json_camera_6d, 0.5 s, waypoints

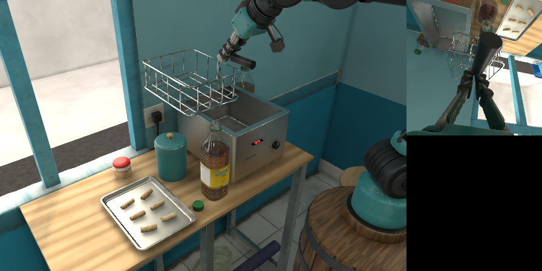R 58 -209 895, -41 37 83, -78 34 -53, 6. Camera 780, 0 -84 -54
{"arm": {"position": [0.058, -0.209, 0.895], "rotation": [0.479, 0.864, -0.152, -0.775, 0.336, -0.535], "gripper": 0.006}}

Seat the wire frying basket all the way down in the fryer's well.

{"arm": {"position": [0.169, -0.241, 0.981], "rotation": [0.472, 0.870, -0.139, -0.781, 0.340, -0.523], "gripper": 0.000}}
